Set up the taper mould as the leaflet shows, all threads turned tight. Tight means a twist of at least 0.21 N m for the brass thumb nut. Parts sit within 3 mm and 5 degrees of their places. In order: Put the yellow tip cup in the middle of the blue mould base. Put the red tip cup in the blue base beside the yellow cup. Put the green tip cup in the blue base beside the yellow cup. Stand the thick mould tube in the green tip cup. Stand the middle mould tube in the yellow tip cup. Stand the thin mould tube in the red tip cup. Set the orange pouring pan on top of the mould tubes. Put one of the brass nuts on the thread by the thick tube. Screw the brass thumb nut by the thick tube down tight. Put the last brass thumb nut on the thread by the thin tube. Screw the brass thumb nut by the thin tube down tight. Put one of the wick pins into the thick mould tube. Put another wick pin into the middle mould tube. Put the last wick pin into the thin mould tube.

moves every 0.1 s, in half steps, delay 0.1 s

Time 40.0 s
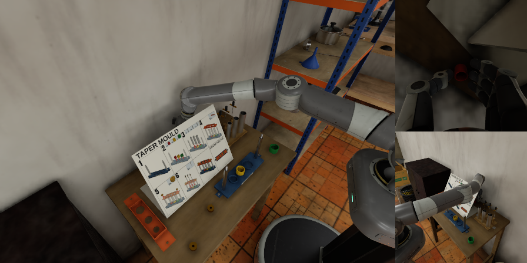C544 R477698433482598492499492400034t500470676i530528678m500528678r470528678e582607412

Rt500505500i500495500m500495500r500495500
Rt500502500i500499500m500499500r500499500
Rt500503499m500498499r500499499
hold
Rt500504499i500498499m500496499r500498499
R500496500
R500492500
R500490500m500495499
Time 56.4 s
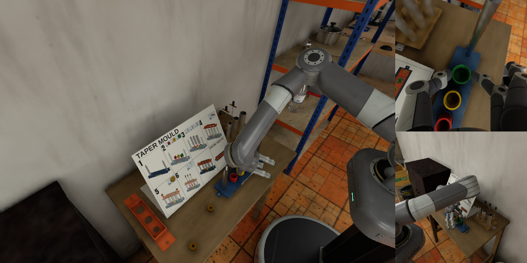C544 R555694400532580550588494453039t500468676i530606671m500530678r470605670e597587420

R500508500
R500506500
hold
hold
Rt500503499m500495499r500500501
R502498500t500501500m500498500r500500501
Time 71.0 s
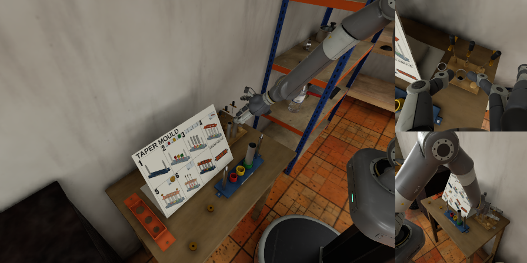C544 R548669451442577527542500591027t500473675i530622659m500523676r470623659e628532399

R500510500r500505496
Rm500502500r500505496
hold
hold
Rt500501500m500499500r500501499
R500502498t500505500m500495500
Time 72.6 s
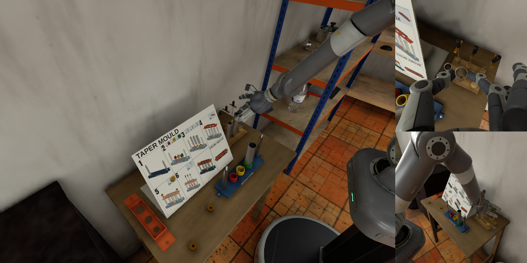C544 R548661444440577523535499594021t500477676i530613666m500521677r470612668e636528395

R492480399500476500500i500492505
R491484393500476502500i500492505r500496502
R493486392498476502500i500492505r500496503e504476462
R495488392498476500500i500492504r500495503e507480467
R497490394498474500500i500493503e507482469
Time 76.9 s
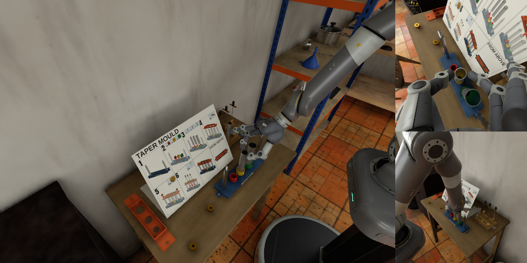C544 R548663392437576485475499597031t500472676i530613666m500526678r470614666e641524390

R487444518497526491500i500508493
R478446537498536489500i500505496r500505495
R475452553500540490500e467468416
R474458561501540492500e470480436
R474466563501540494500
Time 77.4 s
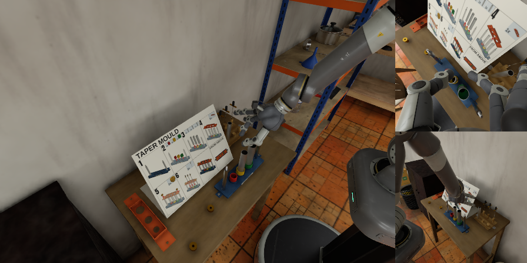C544 R544649402441581502504501600031t500471676i530625657m500526678r470624657e634514367

R477476567501542496500r500501500
R480486570502542498500
R484496572502542500500i500500499
R488506575504544503500
R492518572506542503500i500501499
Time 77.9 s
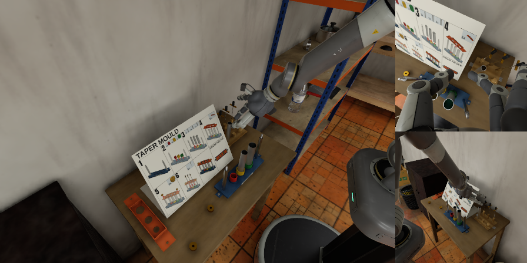C544 R538645421448582524542500591031t500471676i530623658m500526678r470625657e627515367

R498524564505538505500e496524560
R499532557505534507500e499530569
R499548553505532509500
R503560545505530509500
R503558529503518507500
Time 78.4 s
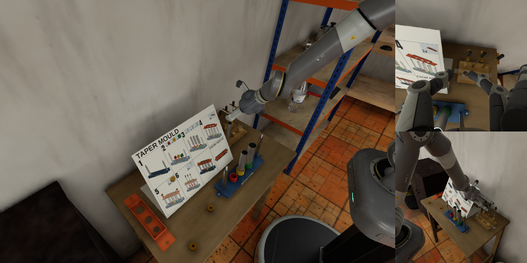C544 R538654438455578544569499572031t500471676i530625657m500526678r470625657e625524387

R502544511
R502524500
hold
hold
hold
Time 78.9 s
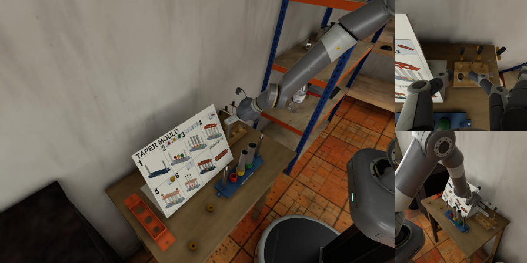C544 R538662441456577547573500568031t500471676i530625657m500526678r470625657e625529394

R502516500m500499500
R502534500t500504499i500498502m500495498r500499501
R502540500t500503500i500499500m500498500r500499500
R500534500t500503499i500499501m500495499r500499501
R500524498t500501500i500501499m500500501r500501499
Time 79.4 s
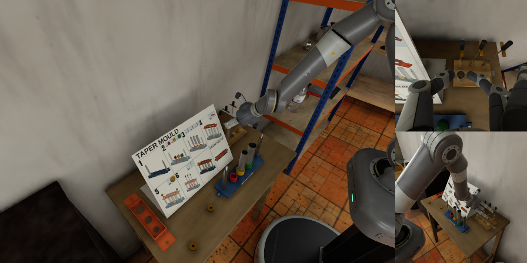C544 R538669441456577547573500568026t500474675i530623658m500523677r470622660e624535401

R500516500t500503499i500499501m500495499r500502498
R500508500t500499501i500501500m500501501r500502498
Rt500500501m500502501r500503497
Rt500499501
hold
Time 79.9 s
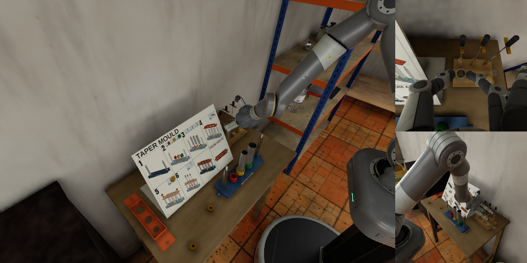C544 R538672441456577547573500568025t500474676i530624657m500523678r470622660e624537403

Rt500504500m500496500r500503497
R500502500t500505500m500495500
Rt500505500m500495500
Rt500502500m500498500
R500498500t500504498i500499500m500493497r500503497
R500486500t500508497i500496503m500486495r500499501
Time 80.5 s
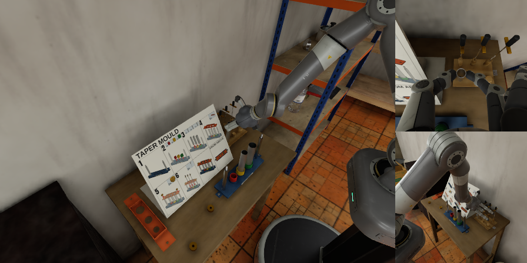C544 R538672441456577547573500568019t500478676i530624658m500520679r470621660e624537403

R500472500t500511495i500493506m500482492r500495504
R500462500i500493505m500483493r500493506
R500458498t500511496i500494504m500483493r500492506e510468465
R500446498500496500500i500495504r500493505e513460456
R501432496500492500500i500492505e514450437
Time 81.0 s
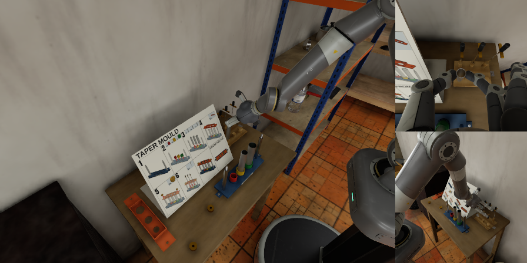C544 R538663441456577547573500569016t500479675i530611668m500518678r470611668e626529394

R498416488500488498500e514442415
R493408479500484498500r500501499e511442398
R493418470500482500500i500495503
R493436466500482500500
R491446466500482500500
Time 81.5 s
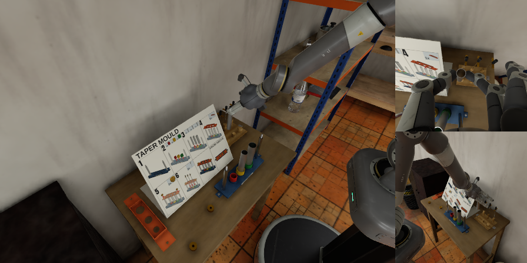C544 R537641435450577541563500578016t500479675i530603673m500518678r470604673e629515370

R486448447498476500500
R486452423498468500500
R487466407500462500500
R490484403500460500500
R492502401500456500500
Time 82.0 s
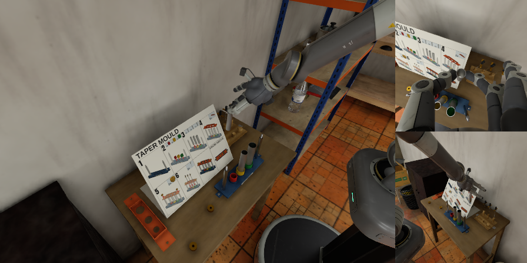C544 R534630418442577527542500591016t500479675i530601674m500518678r470603673e633511355

R496516400498454500500
R505530406498452500500
R514544415498450500500
R520562430498452500500
R523578445498454500500
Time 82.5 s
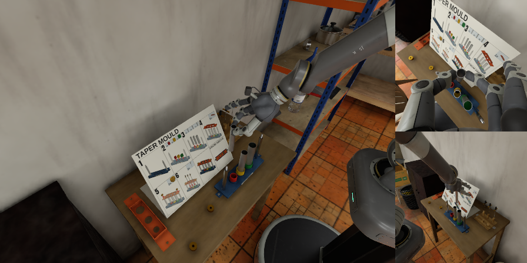C544 R534636390436577498495499600016t500479675i530601674m500518678r470603673e634511356

R520590465498466500500e490536620
R515596482498482500500e491550630
R509582493500492500500
R505564497
R503536496
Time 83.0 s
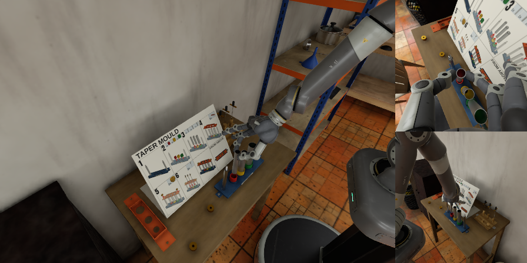C544 R538659383438577483474500597016t500479675i530601674m500518678r470603673e630522385

R502512498
hold
hold
R501502504
R501506506
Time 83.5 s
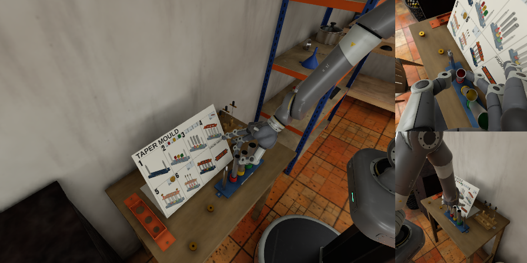C544 R539662383438577484474500597016t500479675i530601674m500518678r470603673e630523387

R501506504
R500504500
R500506500
R500512500
R500514498
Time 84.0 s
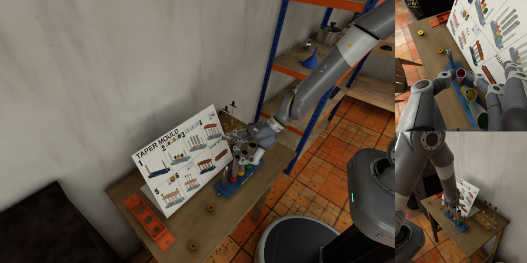C544 R539664383438577484474500597016t500479675i530601674m500518678r470603673e629525389

R501514496
R500514498502500502500
R500510498
R502506500
hold
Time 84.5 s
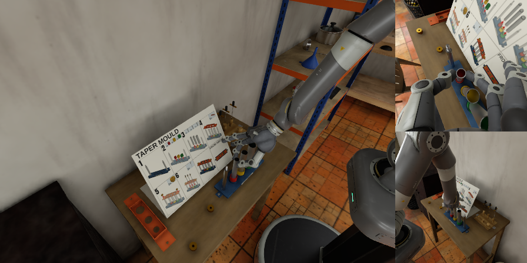C544 R539668383437576484474499597016t500479675i530601674m500518678r470603673e626526390

hold
hold
Rt500509497m500485495r500505497
R500498498t500504499m500494498r500502499
Rt500499500m500501500r500499500
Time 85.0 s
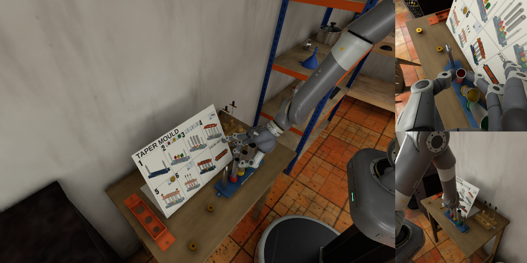C544 R539667383437576484474499597017t500479675i530601674m500518678r470605672e626526390

R498498500t500498500m500502500r500498501
R498494500t500497500m500502500e508498501
R500484500t500497500m500502500r500497502e515492494
R502456500i500503498m500502500r500501500e533476473
R500430500i500513492m500502500r500512492
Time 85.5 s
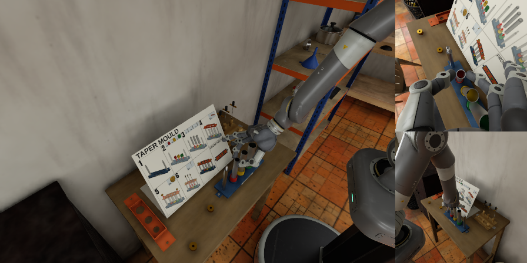C544 R539663383437576484474499597024t500475676i530601674m500522678r470603674e630523387

R500416500i500518488m500502500r500515489
R500418500i500516488r500510492
R500448500i500511491r500513490
Rt500499500i500505496r500512490
R498500502i500505496
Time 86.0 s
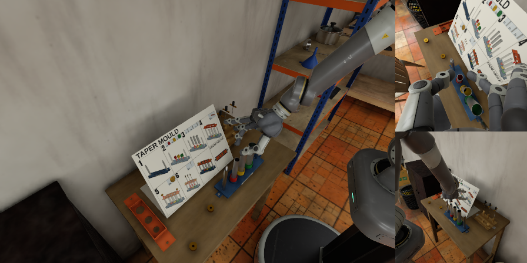C544 R539647383438577485474498597026t500474676i530620661m500524678r470617663e635514369

Ri500504496r500508493
Rr500505496
Ri500503497r500505496
Ri500505496 B504500500
B515500500
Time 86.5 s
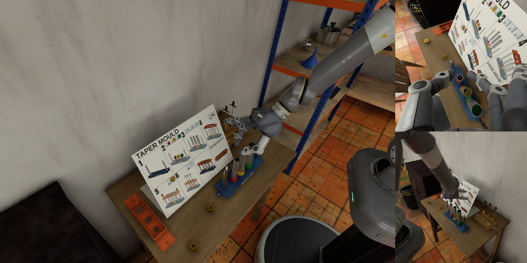C544 R539647383437576484474499597027t500474676i530622660m500524678r470623658e634514369

R498500500i500503497r500502498 B529500500
B538500500
B537500500
B525500500
hold
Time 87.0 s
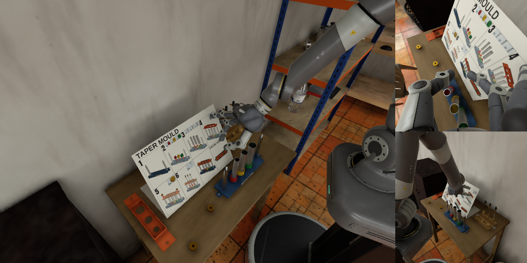C544 R523647390438577484474499597027t500474676i530625657m500524678r470623659e619514376

hold
hold
hold
hold
hold
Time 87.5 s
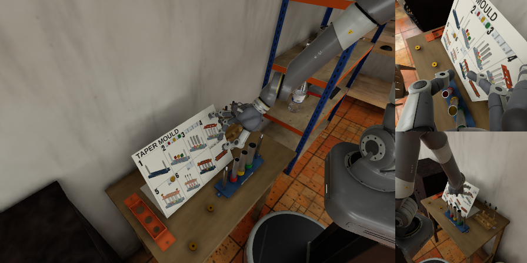C544 R523647390437576484474499597027t500474676i530625657m500524678r470623659e619514376

hold
Rt500493503i500497503m500507502r500499500
Rt500474507i500487510m500526506r500489508
Rt500454505i500476516m500543504r500484512
Rt500443498i500472517m500552499r500479512
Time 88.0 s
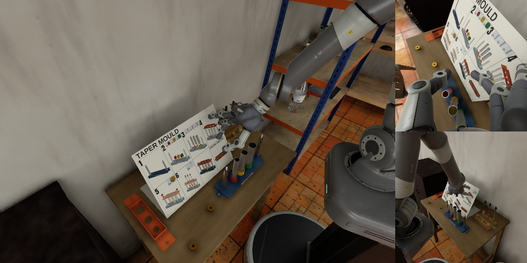C544 R523647390437576484474499597073t500452682i530612667m500548684r470610669e619514376

Rt500458494i500478511m500538495r500486507
Rt500476494m500524494
Rt500487495m500512496r500493502
hold
Rt500499499i500496501m500498500r500494502
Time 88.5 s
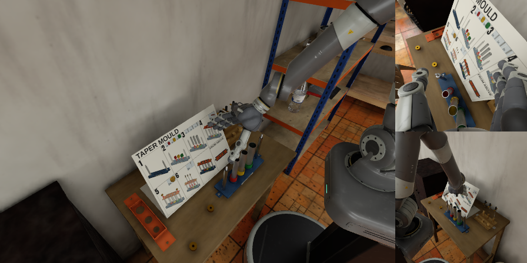C544 R523647390437576484474499597152t500409676i530591677m500590678r470591678e619514376

R494490489497506493500t500509499i500488500m500488500r500488500
R484478473492514485500t500512500i500487500m500488500r500488500e480482436
R478472462491518482500t500511500i500489500m500489500r500489500e478482423
R473472457493516483500t500508500i500488500m500489500r500489500
R472476459494516485500t500507500i500488500m500489500r500489500
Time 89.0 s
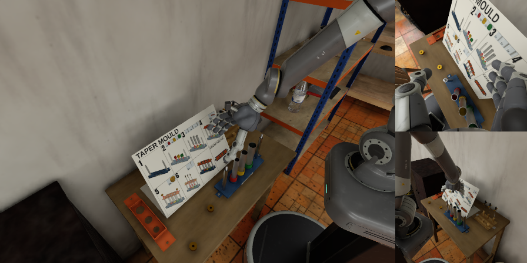C544 R519642382445582486485507599128t500422677i530574678m500573678r470575678e616511362

R468478458494516485500t500506500i500488500m500489500r500489500
R465480454494516485500t500507499i500488500m500489500r500489500
R463480455494516487500t500507499i500488500m500489500r500489500
R463482455494516487500t500508499i500488500m500489500r500489500
R457484454494516485500t500509500i500488500m500489500r500489500
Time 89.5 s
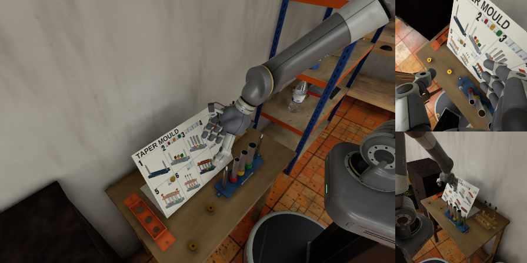C544 R510636370455589489501513599101t500432676i530554678m500556678r470557678e613510356

R451484451494518485500t500510500i500488500m500488500r500488500
R448484449496518485500t500511500i500488500m500488500r500488500
R440484446497520483500t500511500i500488500m500488500r500488500
R432486442497522483500t500511500i500488500m500488500r500488500
R426490443497524481500t500511500i500488500m500488500r500488500
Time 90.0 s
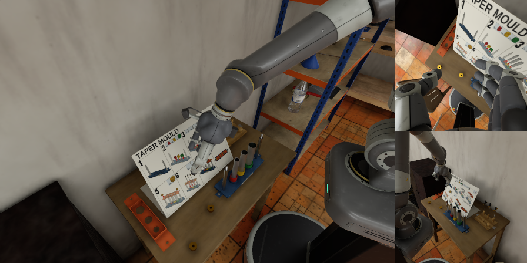C544 R495632356467594493521515597069t500446676i530536678m500538678r470539678e600513356

R424496445497524481500t500512500i500488500m500487500r500488500
R421502449499524484500t500512500i500488500m500487500r500487500
R421510451500522486500t500512500i500489500m500487500r500487500
R422518455500522486500t500512500i500495500m500494500r500494500
R424526459501522484500t500512500i500496500m500495500r500494500
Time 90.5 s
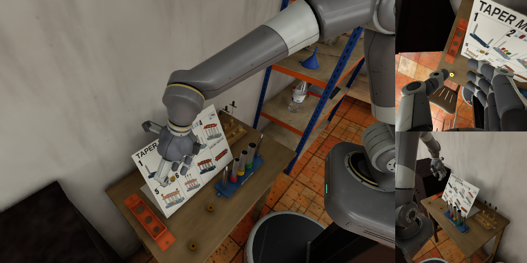C544 R474634342483598497545510589034t500463676i530520678m500520679r470522678e575525353

R423536463500522486500t500513500
R426548468502522488500t500513500
R434558473504520488500t500502499i500498499m500498499r500497499
R443566478504516490500t500502500i500499500m500500499r500499500
R450574484501516492500t500502500i500499500m500499500r500499500
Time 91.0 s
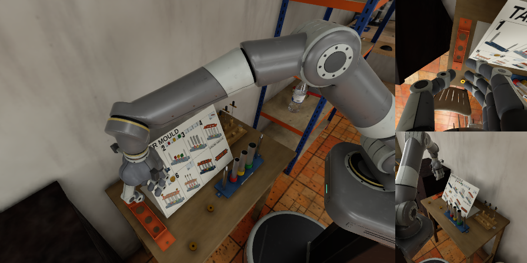C544 R455648333496600502562501579019t500475676i530518678m500517678r470518678e551547345

R459580489501514492500t500508498i500497499m500498499r500497499
R467584491503512494500t500502500i500501500m500501500r500501500
R475586494503510496500t500502500i500499500m500500499r500500499
R483588495503508496500i500502501m500502501r500502501
R486588500r500501500
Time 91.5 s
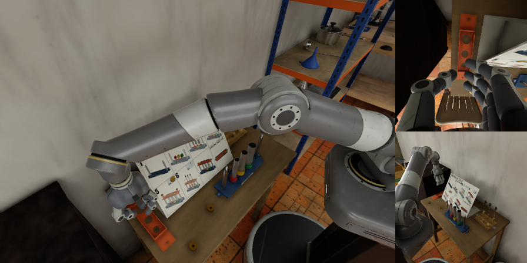C544 R447671331504600504570495571015t500479676i530517678m500517677r470517678e538572339

R492584499500502500500i500501500
R496574499t500501500
R500558500
R500540500
R500518502
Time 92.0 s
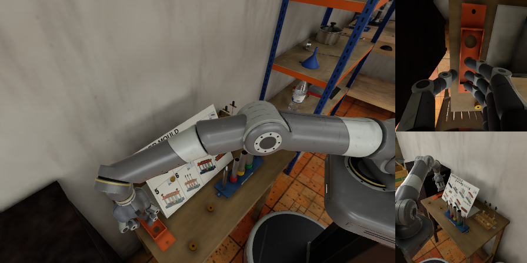C544 R446689331504600504571494570015t500480676i530518678m500519678r470518678e534584339

hold
hold
hold
R498516498m500499499
R498532498t500504499i500498500m500497499r500498500
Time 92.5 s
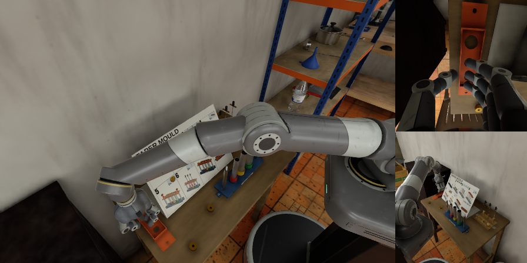C544 R446691331504600504571495570015t500480675i530518678m500518678r470518678e534585339

R500538500t500501500i500499500m500498500r500499500
R500534502t500505498i500497499m500497499r500497499
R500524500t500499500i500500501m500500501r500499500
R500516500t500499501i500500501m500501500
Ri500501500
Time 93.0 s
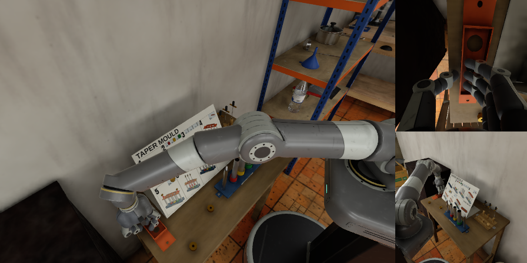C544 R445699331504600504571494570011t500482675i530517679m500516678r470516678e533591338

hold
R502500500r500501500
hold
hold
Rt500504500i500496500m500496500r500496500
R500500500t500505500
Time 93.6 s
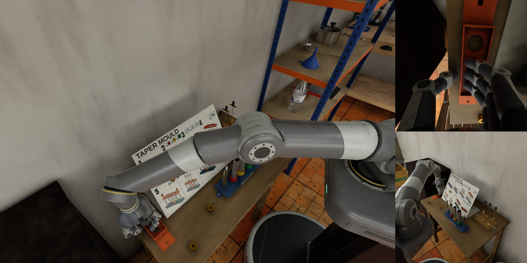C544 R446699331504600504571495570012t500482676i530516678m500516678r470516678e533591338

Rt500505500i500496500m500496500r500496500
Rt500505500i500495500m500495500r500495500
Rt500505500
Rt500505500i500495500m500495500r500495500
Rt500501500i500499500m500499500r500499500
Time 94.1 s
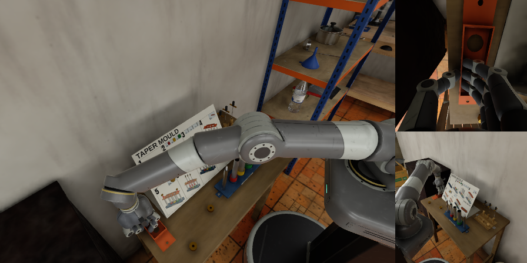C544 R446699331504600504571495570000t500487677i530510679m500511678r470510679e533591338

Rt500510495i500495498m500495498r500495498
R500500500t500520489i500490495m500490495r500490495
R500496500t500527484i500486493m500487493r500486493
R500492502t500525486i500487494m500487494r500487494
R500486500t500525486i500486494m500487494r500486494
R500478500
R500464500e505476509
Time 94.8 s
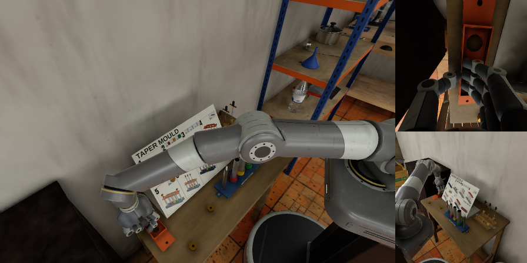C544 R446698331504600504571495570000t500489675i530510678m500510677r470509678e533589338

R500436500
R500408500
R502394498
R504394499
R504394499
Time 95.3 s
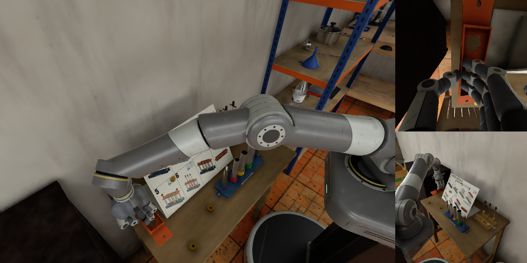C544 R446676331503600504571495570000t500490675i530510678m500510678r470509678e537574339

R507394497
R509394493
R509396493
R511396496
R515396496
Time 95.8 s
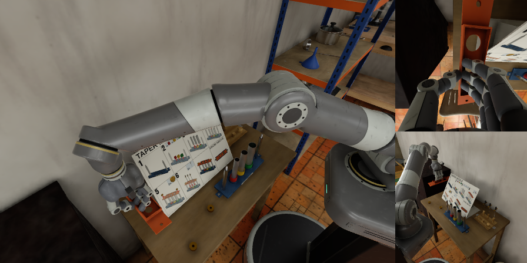C544 R448648329503600504571495570000t500490675i530510678m500510678r470510678e543561338

R521396495
R527398496e528454505
R535400500500504500500e533448507
R544404505500512500500
R559414514498524500500
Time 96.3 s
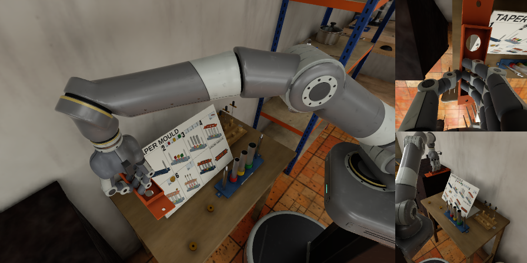C544 R455620329503600503572496569000t500490675i530510678m500510678r470510678e552546339

R569426521498534500500
R579442535498542502500
R584458542498544502500
R589476549500544502500
R588490555500544502500
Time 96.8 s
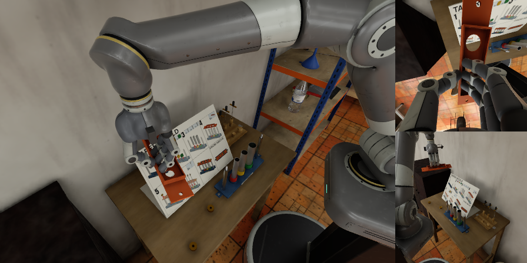C544 R475604337501600500592499540000t500490675i530510678m500510678r470510678e575524343

R588500559500544502500
R585506563500542502500
R583514564500540500500
R581518564500538500500
R577524563500536502500
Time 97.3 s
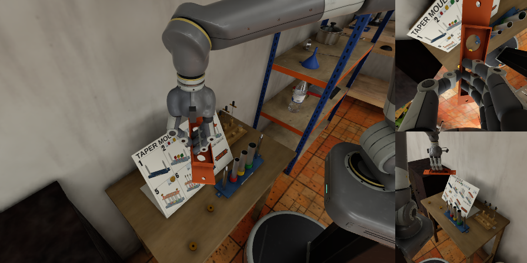C544 R498606354498600500600502500000t500490675i530510678m500510678r470510678e598513346

R576528565502536502500
R574532567502536500500
R570536566502534500500
R568540566502532500500
R563542561502530500500
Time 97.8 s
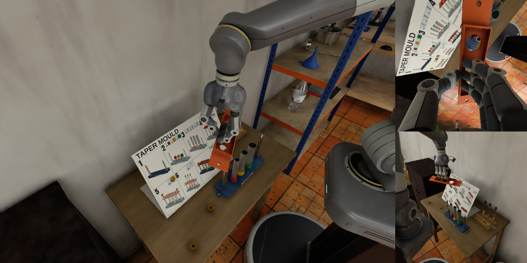C544 R519615372495600501594505467000t500490675i530510678m500510678r470510678e612510347

R542530541502522500500
R521516520500512500500t500524487i500485493m500486494
R511508510500506500500
R509508510502504500500
R511508510502504498500
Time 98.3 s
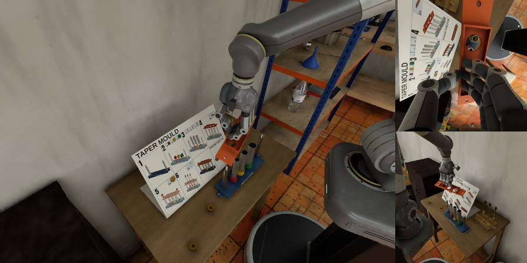C544 R527622380494600502588506453000t500490675i530510678m500510678r470510678e615509348

R511508510500506498500
R511510510500506500500
R511508510500506500500
R511508510500506500500
R510510512500504500500e497500491
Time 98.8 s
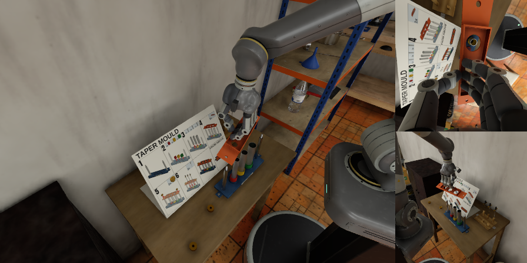C544 R530624383495600503585506448000t500490675i530510678m500510678r470510678e615509348

R510510512500504500500e494500487
R513512510502506500500e492500485
R516518515502510500500e491500482
R517524519502512500500e488502484
R519526521502512500500e486502484
